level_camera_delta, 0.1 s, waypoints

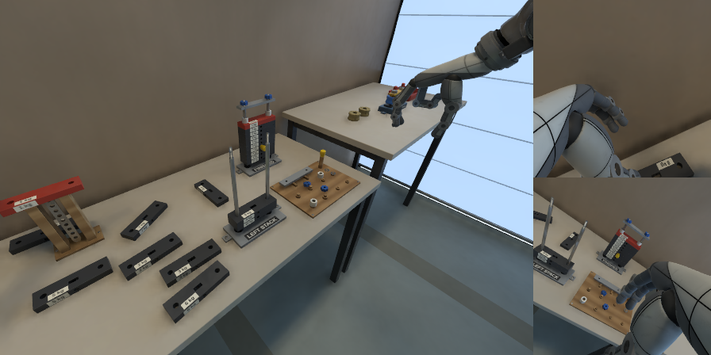R 322 198 463, 0 100 0, -59 0 81, 61, tips 12 12 134, 26 90 136, 7 90 136, -11 43 71. L -717 371 443, 29 93 23, 63 0 -78, 61, tips 12 -12 134, 26 -90 136, 6 -90 135, -11 -44 71. Base. Head -11 36. Camera 570, 0 59 81, 100 0 0

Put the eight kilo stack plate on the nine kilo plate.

R500500500500500500501t500500501i499501500m500500500r500500500 L498592499500501500499t500500500i500500500m500500500r500500500 B500500499 E499500
